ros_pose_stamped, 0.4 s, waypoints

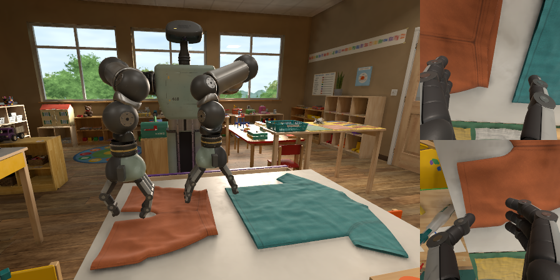R 702 -192 876, 0 0 -100, -1 100 0, 50, tips 0 -34 145, 23 33 147, 0 34 147, -23 33 147. L 643 32 871, -1 0 -100, -1 100 0, 126, tips 0 76 145, 23 -74 147, 0 -74 147, -23 -74 147. Base. Camera 1202 -74 1167, -96 17 -23, 18 98 0
right_pose: {position: {x: 0.7020, y: -0.1921, z: 0.8756}, orientation: {x: 0.007, y: -1.000, z: 0.002, w: 0.001}}
right_gripper: {position: 0.0503}
right_thumb: {thumb_x: 0.0000, thumb_y: -0.0344, thumb_z: 0.1451}
right_index: {index_x: 0.0230, index_y: 0.0331, index_z: 0.1466}
right_middle: {middle_x: 0.0000, middle_y: 0.0336, middle_z: 0.1468}
right_ring: {ring_x: -0.0230, ring_y: 0.0332, ring_z: 0.1467}
left_pose: {position: {x: 0.6431, y: 0.0321, z: 0.8709}, orientation: {x: 0.007, y: -1.000, z: -0.001, w: 0.005}}
left_gripper: {position: 0.1261}
left_thumb: {thumb_x: 0.0000, thumb_y: 0.0757, thumb_z: 0.1449}
left_index: {index_x: 0.0230, index_y: -0.0741, index_z: 0.1465}
left_middle: {middle_x: 0.0000, middle_y: -0.0741, middle_z: 0.1465}
left_ring: {ring_x: -0.0230, ring_y: -0.0741, ring_z: 0.1465}
base: {forward: 0.0000, left: 0.0000, turn_left: 0.000}

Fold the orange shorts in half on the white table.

right_pose: {position: {x: 0.7017, y: -0.1918, z: 0.8758}, orientation: {x: 0.007, y: -1.000, z: 0.003, w: 0.000}}
right_gripper: {position: 0.0509}
right_thumb: {thumb_x: 0.0000, thumb_y: -0.0340, thumb_z: 0.1451}
right_index: {index_x: 0.0230, index_y: 0.0338, index_z: 0.1469}
right_middle: {middle_x: 0.0000, middle_y: 0.0342, middle_z: 0.1470}
right_ring: {ring_x: -0.0230, ring_y: 0.0334, ring_z: 0.1465}
left_pose: {position: {x: 0.6427, y: 0.0327, z: 0.8711}, orientation: {x: 0.007, y: -1.000, z: -0.001, w: 0.004}}
base: {forward: 0.0518, left: -0.0285, turn_left: 0.001}
